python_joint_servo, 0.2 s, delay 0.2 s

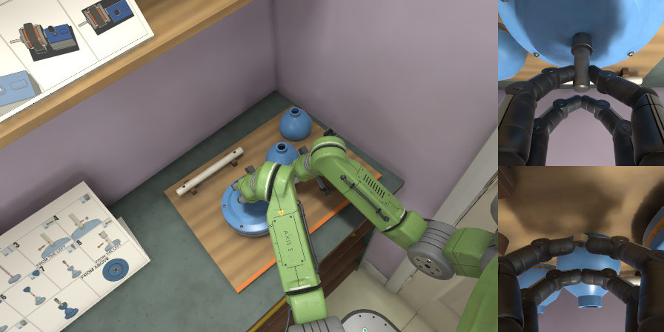R joints -9 -14 38 94 25 -108 -38, 549 -165 913, 49 -10 -86, 19 98 0, 9, tips 18 -12 130, 18 12 131, -18 6 130, -18 -6 130. L joints -28 -25 84 52 13 -92 -41, 575 1 989, 59 -5 -80, 9 100 0, 6, tips 19 11 146, 18 -11 145, -18 -4 145, -18 5 145. Torso joints 736. Base. Camera 130 231 1786, 50 -28 -82, -63 -77 -12
right.servo_j([-0.159, -0.248, 0.672, 1.632, 0.431, -1.888, -0.658])
right.gripper.move(0.009)
right.move_thumb(0.018, -0.012, 0.130)
right.move_index(0.018, 0.012, 0.131)
right.move_middle(-0.018, 0.006, 0.130)
right.move_ring(-0.018, -0.006, 0.130)
left.servo_j([-0.493, -0.436, 1.472, 0.905, 0.234, -1.608, -0.709])
left.gripper.move(0.006)
left.move_thumb(0.019, 0.011, 0.146)
left.move_index(0.018, -0.011, 0.145)
left.move_middle(-0.018, -0.004, 0.145)
left.move_ring(-0.018, 0.005, 0.145)
torso.move(0.736)
base.move(0.000, 0.000, 0.000)

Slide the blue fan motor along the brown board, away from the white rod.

right.servo_j([-0.157, -0.248, 0.671, 1.632, 0.432, -1.887, -0.659])
right.gripper.move(0.000)
right.move_thumb(0.018, -0.009, 0.129)
right.move_index(0.018, 0.007, 0.128)
right.move_middle(-0.018, 0.001, 0.128)
right.move_ring(-0.018, -0.001, 0.128)
left.servo_j([-0.496, -0.432, 1.473, 0.900, 0.243, -1.612, -0.703])
left.gripper.move(0.000)
left.move_thumb(0.019, -0.017, 0.129)
left.move_index(0.020, 0.026, 0.120)
left.move_middle(-0.018, 0.034, 0.116)
left.move_ring(-0.018, -0.033, 0.116)
